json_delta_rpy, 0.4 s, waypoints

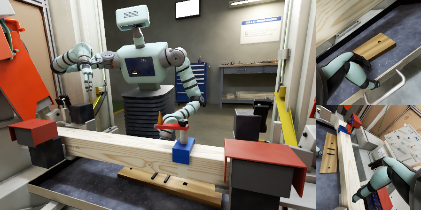R 526 -112 799, -1 0 -100, 82 58 -1, 81, tips 13 -10 103, 18 89 104, 3 90 105. L 432 166 414, -11 -25 -96, -99 8 10, 43, tips 13 -8 105, 18 -64 105, 3 -63 105. Base. Camera 1166 414 870, -93 -29 -21, -28 96 -4

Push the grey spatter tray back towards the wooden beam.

{"right": {"position": {"x": 0.4, "y": 0.0, "z": -0.4}, "thumb": {"thumb_x": -0.1, "thumb_y": 0.1, "thumb_z": 0.0}, "index": {"index_x": 0.1, "index_y": -0.1, "index_z": 0.0}}, "left": {"position": {"x": -0.3, "y": 0.2, "z": 4.6}, "rotation": {"roll": -0.1, "pitch": -0.3, "yaw": 0.1}, "grip": 0.19, "thumb": {"thumb_x": 1.8, "thumb_y": -28.2, "thumb_z": -5.0}, "index": {"index_x": -0.1, "index_y": 0.6, "index_z": 0.0}}}
